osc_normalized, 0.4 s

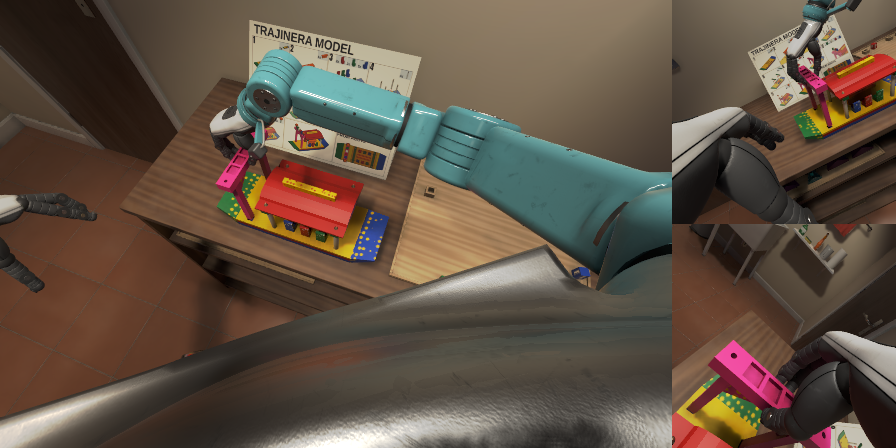R 526 46 200, 3 1 -100, 62 79 3, 24, tips 16 27 124, 22 66 125, 5 66 125. L 375 326 263, -16 -25 -96, -84 54 0, 96, tips 15 12 123, 21 -106 124, 4 -106 125. Base. Head -17 63. Camera 87 -19 681, 43 -13 -89, -30 -96 0

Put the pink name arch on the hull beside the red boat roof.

[-0.004, 0.005, -0.015, 0.004, -0.009, 0.000, 0.80, 0.000, 0.000, 0.000, 0.000, 0.000, 0.000, 0.000, 0.000, 0.000, 0.000, 0.000, 0.000, 0.000, 0.000, 0.000, -1.00, 0.000, 0.000, 0.000, 0.000, 0.000, 0.000, 0.000, 0.000, 0.000, 0.000, 0.000, 0.000, 0.000, 0.000]
